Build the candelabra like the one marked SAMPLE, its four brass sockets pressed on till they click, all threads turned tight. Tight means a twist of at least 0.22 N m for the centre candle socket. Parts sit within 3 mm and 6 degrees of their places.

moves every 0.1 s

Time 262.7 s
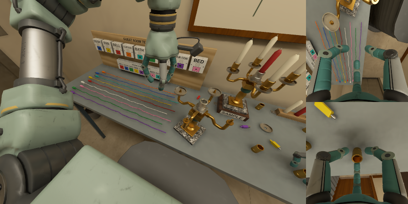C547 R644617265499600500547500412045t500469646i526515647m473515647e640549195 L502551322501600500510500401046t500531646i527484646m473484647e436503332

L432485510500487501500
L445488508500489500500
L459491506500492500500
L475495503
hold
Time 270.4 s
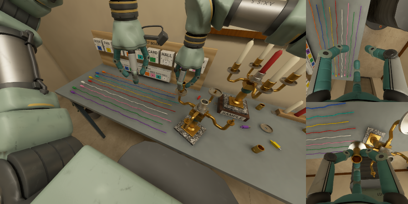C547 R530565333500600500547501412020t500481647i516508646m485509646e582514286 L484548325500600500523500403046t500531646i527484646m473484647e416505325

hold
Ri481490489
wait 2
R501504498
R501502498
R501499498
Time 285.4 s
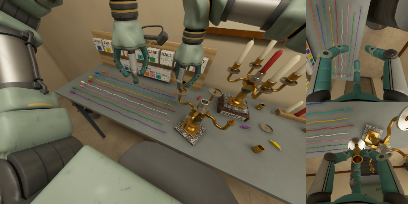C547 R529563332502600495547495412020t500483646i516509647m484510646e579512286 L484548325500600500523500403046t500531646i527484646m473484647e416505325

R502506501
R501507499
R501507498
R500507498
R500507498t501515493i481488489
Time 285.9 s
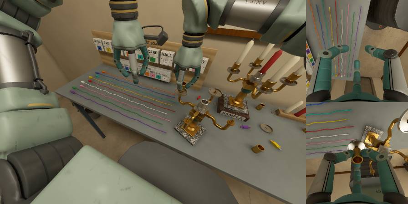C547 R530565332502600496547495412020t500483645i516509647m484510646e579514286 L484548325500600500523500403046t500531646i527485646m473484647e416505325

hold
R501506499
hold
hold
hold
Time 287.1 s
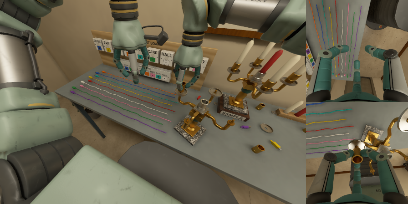C547 R529564332502600495547495412020t500482646i516509647m484510646e578513286 L484548325500600500523500403046t500531646i527485646m473484647e416505325

R493490485
R494493486
R495496488
hold
hold
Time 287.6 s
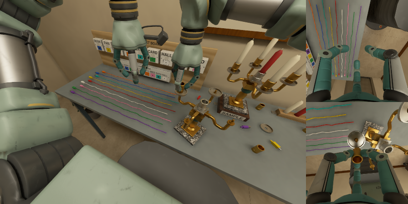C547 R527561328502600495547495412020t500482646i516509647m484510646e579511285 L484548325500600500523500403046t500531646i527484646m473484647e416505325

Rt501515493i481489489m519490489
R500498498
hold
hold
R502499501
R504500504
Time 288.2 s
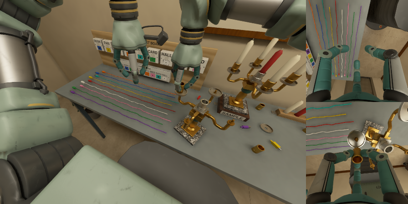C547 R527561327502600495547495412020t500482646i516509647m484510646e579511285 L484548325500600500523500403046t500531646i527485646m473484647e416505325

R508501510500500501500
R510502514
R510502514
R508503511
R505504506
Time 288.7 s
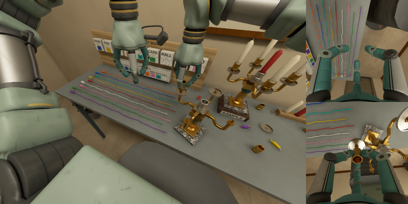C547 R530563332501600495547495412020t500482646i516509647m484510646e578512286 L484548325500600500523500403046t500531646i527484646m473484647e416505325

R503506502501500501500
R502507499
R501508498
R501507498
R500506498
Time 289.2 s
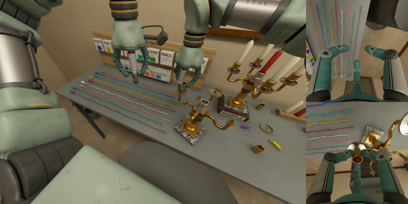C547 R530565333500600496547496412020t500482646i516509647m484510646e580514286 L484548325500600500523500403046t500531646i527485646m473484647e416505325

hold
hold
hold
Rt501518491i476487485m522487486
Rt501527484i466481474m532481475
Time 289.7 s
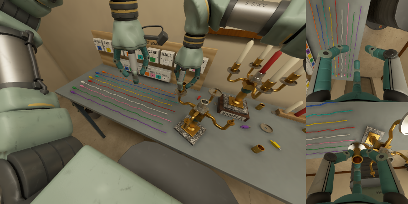C547 R530566334500600496547496412020t500482646i516509647m485510646e580514287 L484548325500600500523500403046t500531646i527484646m473484647e416505325

Rt501529481i464479469m535479471
R501504499t501530481i463479469
R501506498t501529482m535479471
R501508498t501530480i462478467m536478468
R501512498t501530481m537478468
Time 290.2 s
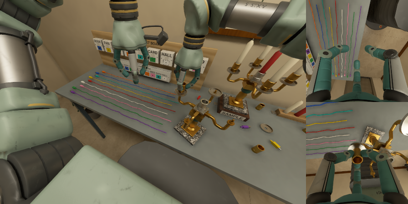C547 R530567334500600496547496412019t500483645i515510646m485510645e580515287 L484548325500600500523500403046t500531646i527485646m473484647e416505325

R501513498t501530481
R501515498t501530480i462477465m537478467
R501516498
Rt500531479i461477465
R501513498t500533478i460476463m538477466
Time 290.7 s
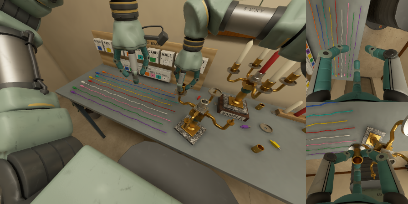C547 R530569334500600497547497412019t500483645i515509646m485509645e581516288 L484548325500600500523500403046t500531646i527485646m473484647e416506326

R501506498t500534477i459476461m539477464
R501502498t500535475i459475459m540476462
R501498498
R501496498t500534476i459476460
R500496498
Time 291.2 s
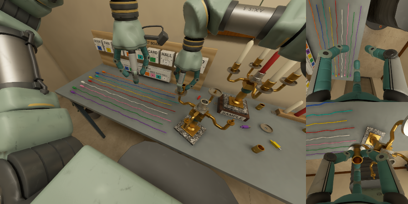C547 R530568334500600496547496412018t500483645i515509646m485510645e580516287 L484548325500600500523500403046t500531646i527484646m473484647e416505325

R500496498
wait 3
Rt500534477i459476461m539476463
hold
R501498499
hold
R502498500
R503498500t500533478i460476462m539477464
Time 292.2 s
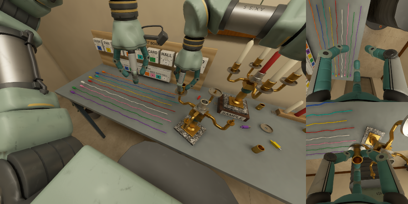C547 R530568334500600496547496412019t500483645i515510646m485510645e580515287 L484548325500600500523500403046t500531646i527485646m473484647e416505325

R503498501
hold
hold
hold
hold
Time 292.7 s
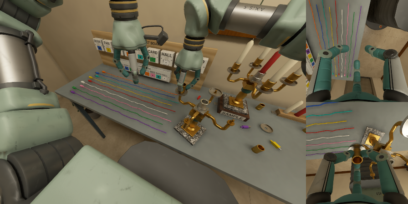C547 R531568334500600495547496412019t500483645i514510646m484509645e580515287 L484548325500600500523500403046t500531646i527484646m473484647e416505325

hold
Rt500531480i462476465m538478467
R501499499t500516492i479487487m521488488
Rt500499500i499500500m501500500
Rt500498500i501501500m499501500
Rt500498500i502501500m498501500
Rt500497499i503501499m498501499
Rt500495500i506502500m497502500
Rt500495501m496502500
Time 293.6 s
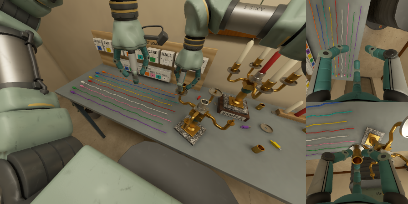C547 R531568334500600496547496412028t500478645i518512646m480512646e580515287 L484548325500600500523500403046t500531646i527484646m473484647e416505325

Rt500496501m496502500
Rt500498501m498501500
hold
R500498498
hold
R501492498
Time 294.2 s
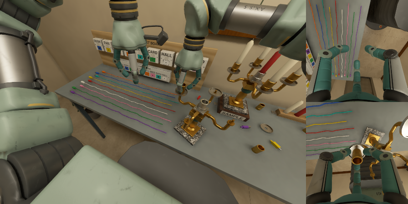C547 R531567334500600496547496412036t500475646i522513647m477513646e580515287 L484548325500600500523500403046t500531646i527484646m473484647e416505325

R501483498t500498500i501500500
R503472495500502500500t500490500i509505500m492504501e495486495
R505462490500503500500t500484500i514508500m487508501e497480491
R511462477500505500500e510480485
R519469462501507500500
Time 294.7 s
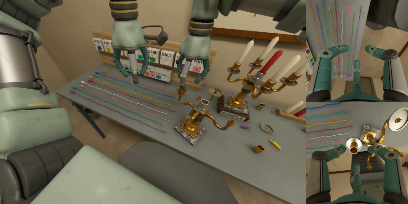C547 R533556331500600496544496410064t500460647i534520647m466520647e580509284 L484548325500600500523500403046t500531646i527484646m473484647e416505325

R527481448501508499500
R533490438500508499500
R535496433500508500500
R536498431500508500500
R536499431500509500500
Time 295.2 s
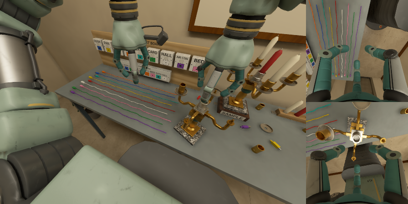C547 R545553307500600497534497406067t500458647i536521647m464521647e600507271 L484548325500600500523500403046t500531646i527484646m473484647e416505325

R536499431500509500500
R535499431500509500500
R536500431500509500500
R537502436500508499500
R539506445500508499500
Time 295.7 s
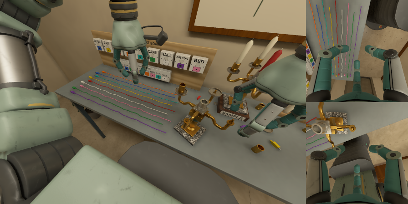C547 R560553281500600498522498403067t500458647i536521647m464521647e618510253 L484548325500600500523500403046t500531646i527484646m473484647e415506326

R543514465500508499500
R548523486499509500500
R552531506499509500500
R555536519500509500500
R556538525500508500500
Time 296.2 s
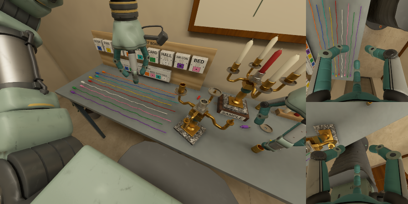C547 R579564279499600498510498401067t500458647i536521647m464521647e630519237 L484548325500600500523500403046t500531646i527484646m473484647e415506326

R557539527501508499500
R557540528501508499500
R557540528501508499500
R557540528501508499500
R557540529501509499500
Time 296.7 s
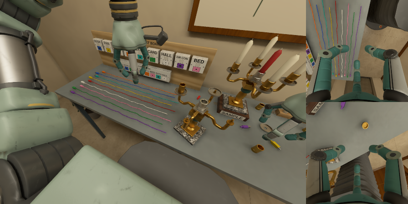C547 R602580290499600498499498400067t500458647i536521647m464521647e636530231 L484548325500600500523500403046t500531646i527484646m473484647e415505326

R557540529501509499500
R557540529501509499500
R557540528501508499500
R557540528501508499500
R556540528501508499500
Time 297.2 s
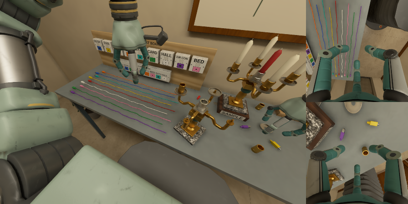C547 R624596302499600498487498401067t500458647i536521647m464521647e637538233 L484548325500600500523500403046t500531646i527484646m473484647e415505326

R556539529501509499500
R555538529502508499500
R553537528502508499500
R545532523501507499500
R535525518501505499500
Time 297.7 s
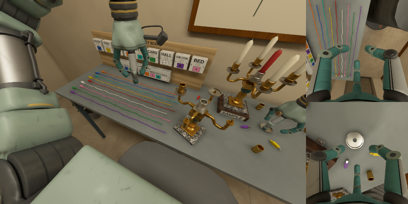C547 R646611313499600499477499403067t500458647i536521647m464521647e635547242 L484548325500600500523500403046t500531646i527485646m473484647e415505325

R522515511501503499500
R511507506
hold
hold
hold
hold
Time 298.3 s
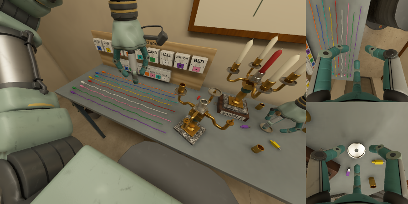C547 R650615315500600500475500403067t500458647i536521647m464521647e633549247 L484548325500600500523500403046t500531646i527485646m473484647e415505325

hold
hold
R498498499
R497498500
hold
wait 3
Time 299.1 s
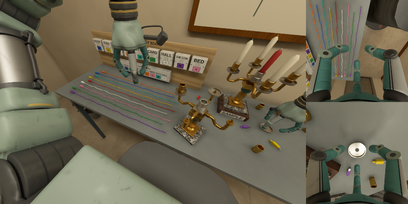C547 R649615316500600500475500403067t500458647i536521647m464521647e633549247 L484548325500600500523500403046t500531646i527485646m473484647e415505325

R499503499
R499509498
R499516498
R499519498
R499516499
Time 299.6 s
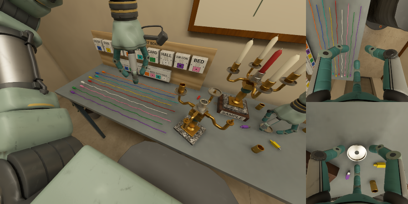C547 R649620315500600500475500403067t500458647i536521647m464521647e633552247 L484548325500600500523500403046t500531646i527484646m473484647e415505325

R499511499
R499505499
hold
Rm499499500
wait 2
Rt500505500i496498500m504497500
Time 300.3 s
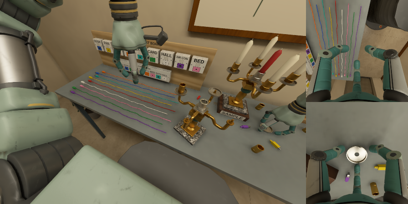C547 R650621316500600500475500403067t500458647i536521646m464521646e633553247 L484548325500600500523500403046t500531646i527485646m473484647e415506326

hold
Rt500505500
Rt500505500i496498500m504497500
R500502499t500505500i496498500m504497500
Rt500505500i496498500
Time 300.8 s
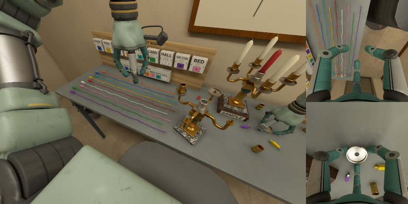C547 R649621316500600500475500403057t500466647i533519646m467519646e633553247 L484548325500600500523500403046t500531646i527484646m473484647e415506326

Rt500505500i496498500m504498500
Rt500505500i496498500m504498500
Rt500505500i496498500m504498500
Rt500502500i496498500m504498500
Rt500502499i497498499m502498499
Rt500505498i493495498m507496498
Rt500508497i490494497m510494497
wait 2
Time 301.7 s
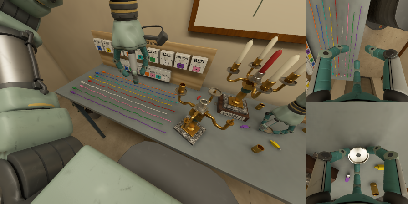C547 R650621316500600500475500403048t500472646i530518646m471517646e633553247 L484548325500600500523500403046t500531646i527485646m473484647e415505326

R500500499
R499496499
R499491499
R496482497
R491471494
R482460491
R472451487
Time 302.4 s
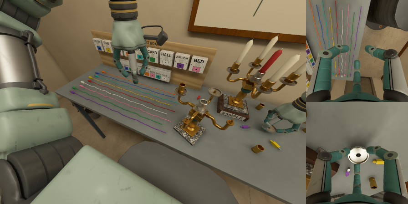C547 R647614314500600500475500403048t500472646i530518646m471517646e634549245 L484548325500600500523500403046t500531646i527485646m473484647e415505325

R465445484
R461442481
R459441480
R458441479
R457441480
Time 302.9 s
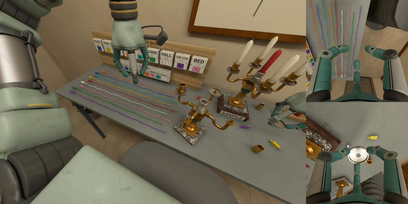C547 R633593308500600500475501403048t500472646i530518646m471517646e635537237 L484548325500600500523500403046t500531646i527484646m473484647e415505325

R457440480
R457440480
R457440480
R456441480
R455443480
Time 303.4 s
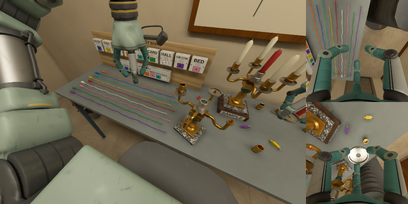C547 R616569301500600501475501403048t500472646i530518646m471517646e633524233 L484548325500600500523500403046t500531646i527484646m473484647e415505326

R452451483
R446462487
R439474491
R432486494
R428493497500501501500
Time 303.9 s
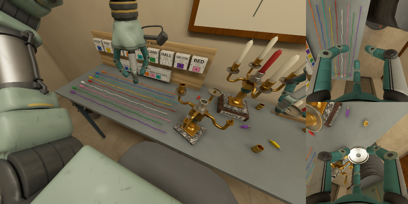C547 R595555296500600500475500403048t500472646i530518646m471517646e628515238 L484548325500600500523500403046t500531646i527485646m473484647e415505326

R426498498e481501543
R425499498e477503548
R425499498
R425499498
R425499498
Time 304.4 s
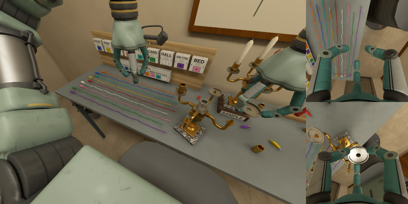C547 R565554296500600500474500403048t500472646i530518646m471517646e619515256 L484548325500600500523500403046t500531646i527484646m473484647e415505325

R426499498
R426499498
R427499498
R428501498
R435507498
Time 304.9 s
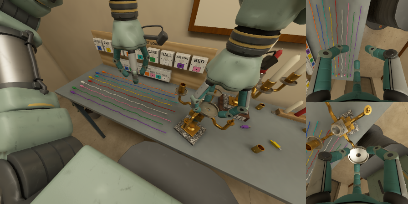C547 R536554296500600500474500403048t500472646i530518646m471517646e600513275 L484548325500600500523500403046t500531646i527485646m473484647e416505325

R448517498
R464524498
R481526498
R492521498
hold
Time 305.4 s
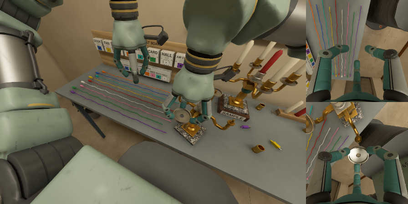C547 R522563295500600500474500403048t500472646i530518646m471517646e589518284 L484548325500600500523500403046t500531646i527484646m473484647e416505325

hold
hold
hold
Rm510496497
hold
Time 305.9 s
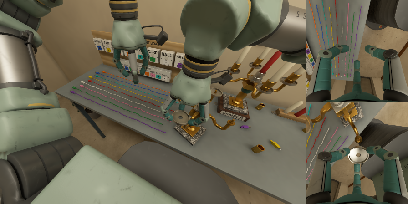C547 R521564295500600500474500403048t500472646i530518646m471517646e589519285 L484548325500600500523500403046t500531646i527484646m473484647e416505325

hold
R502499498
R502499498
R502499498
hold
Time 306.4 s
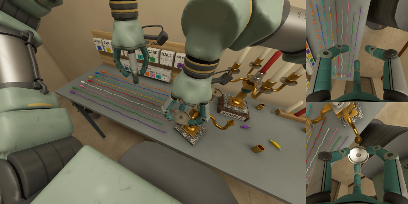C547 R522564295500600500474500403048t500472646i530517646m471517646e589519285 L484548325500600500523500403046t500531646i527484646m473484647e416505325

hold
R504500499
R507500500
R513502502
R517503504
R519504504
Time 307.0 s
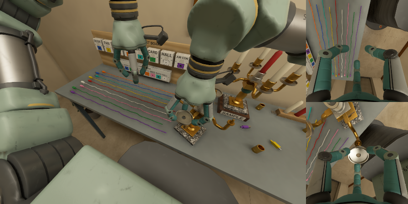C547 R525565296500600500474500403048t500472646i530517646m471518646e592520283 L484548325500600500523500403046t500531646i527484646m473484647e416505325

R517506503
R512507502500500499500
R506508500t500506498i490495497m509494497
R502508499
R501509499e502511503
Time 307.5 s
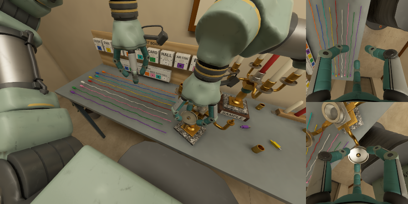C547 R529568298500600500474500403048t500472646i530518646m471517646e596522282 L484548325500600500523500403046t500531646i527484646m473484647e416505325

R501509498
R501508498
R501506498
R500504499 L501498498
hold
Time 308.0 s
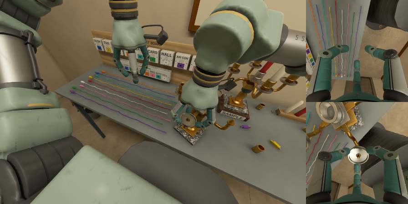C547 R529571298501600500474500403048t500472646i530518646m471517646e596525283 L484547325500600500523500403046t500531646i527485646m473484647e416505325

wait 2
Rt500505498i493496498m507497498
Rt500502500i498499500m503499500
Rt500499500i501500500m499500500
R501499498t500498500i502501500m498501500
Rt500496500i503501500m497501500
Rt500495500i503502500m496502500
Rt500489500i506503500m493504500
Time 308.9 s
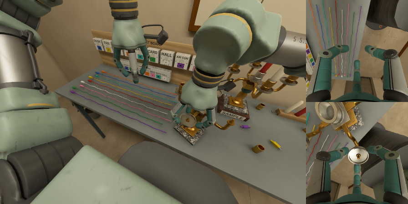C547 R529572298501600500474500403055t500468646i533519646m468518646e596525283 L484547325500600500523500403046t500531646i527484646m473484647e416505325

Ri504502500m496503500
Rt500493500i502501500
hold
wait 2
R501496498
R502490497
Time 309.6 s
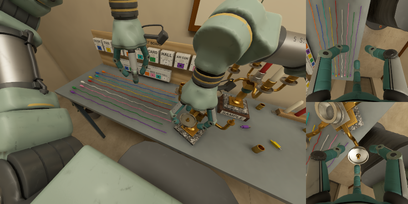C547 R529572298501600500474500403067t500458646i536521646m464521646e596525283 L484547325500600500523500403046t500531646i527484646m473484647e416505325

R505482495t500504500i497498500m503498500
R514476487t500511500i491494500m509494500
R525472478t500503500i496497500m504497500
R538474468t500502500i499499500m501499500
R547477461t500503500i496498500m504498500
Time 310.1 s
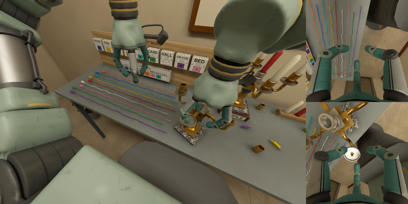C547 R536563292501600500474500403055t500464646i531518646m469518646e602520277 L484547325500600500523500403046t500531646i527484646m473484647e416505325

R554481459t500505499i496498499m504498499
R558485461t500502500i498499500m502499500
R561492469t500502500i498499500m502499500
R563500478t500504499i495497499m505497499
R562513489t500501500i499500500m501500500
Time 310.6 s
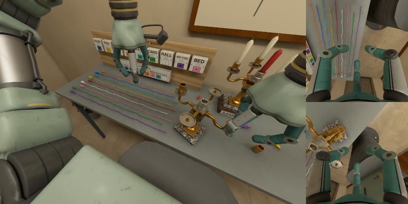C547 R558559279500600500474500403046t500469646i527516646m473516646e621519256 L484547325500600500523500403046t500531646i527485646m473484647e416505325

R560524497t500504499i495497499m505497499
R557536504t500499501i501501501m499501501
R555543507
R553547509
R553548509
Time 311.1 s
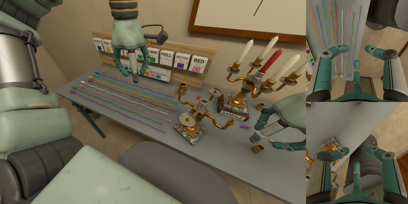C547 R581572281500600500474500403044t500470646i526515646m474515646e634530238 L484547325500600500523500403046t500531646i527484646m473484647e415505325

R552548510t500499500
R552549510
R552549510
R552549510
R551547509
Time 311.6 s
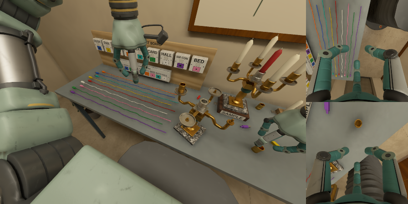C547 R602592285500600500474500403045t500469647i526515646m474515646e639541226 L484547325500600500523500403046t500531646i527485646m473484647e415505326

R547543509
R538535507
R528525505
R516514502
hold
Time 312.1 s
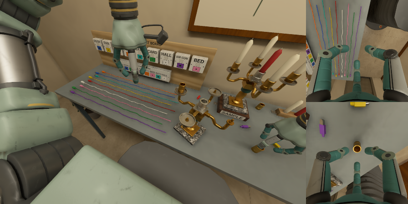C547 R616606288500600500474500403045t500469647i526515646m474515646e640548222 L484547325500600500523500403046t500531646i527484646m473484647e415505325

hold
hold
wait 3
R498498500
R497498500
hold
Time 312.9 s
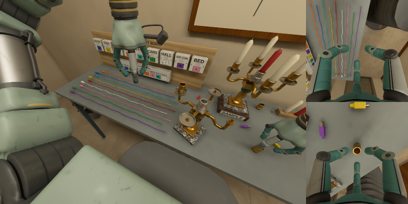C547 R617606288500600500474500403045t500469647i526515646m474515646e640548222 L484547325500600500523500403046t500531646i527484646m473484647e415505326

hold
hold
hold
R499506499
R499513499
R499523499500500501500
